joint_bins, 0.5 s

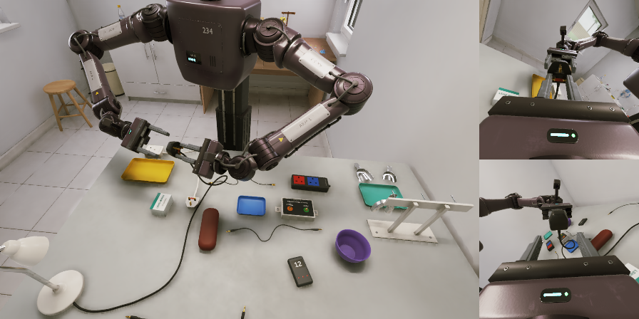R joints 64 60 -104 108 7 41 88, 411 -16 259, -1 100 -4, 86 -2 -52, 70. L joints 54 69 -87 108 -7 48 85, 417 80 267, 0 -100 -8, -83 -4 55, 27. Torso joints 822. Base. Camera 820 463 745, -65 -30 -70, -43 90 1

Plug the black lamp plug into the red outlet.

124 126 129 125 134 132 125 162 118 119 127 125 142 129 119 0 128 128 128 128
